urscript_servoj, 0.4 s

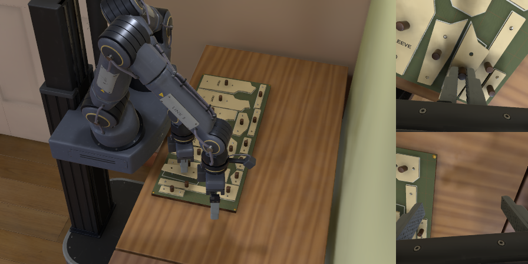R joints 2 21 -16 111 -19 44 -19, 402 -328 126, 0 0 -100, 26 -97 0, 110. L joints -87 71 -40 96 41 48 52, 275 -178 57, 0 0 -100, 37 -93 0, 11. Torso joints 528. Base. Camera 612 -1298 1294, -19 71 -68, 97 26 0
servoj([0.0419, 0.3700, -0.2756, 1.9343, -0.3392, 0.7693, -0.3241]) # right
rq_move(1) # right
servoj([-1.5250, 1.2419, -0.6906, 1.6767, 0.7120, 0.8341, 0.9078]) # left
rq_move(230) # left
set_torso([0.528])
set_base([0.000, 0.000, 0.0000])

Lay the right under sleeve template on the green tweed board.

servoj([-1.5065, 1.2751, -0.6633, 1.6753, 0.7293, 0.7930, 0.8969]) # left
rq_move(255) # left
set_base([0.000, 0.000, -0.0002])
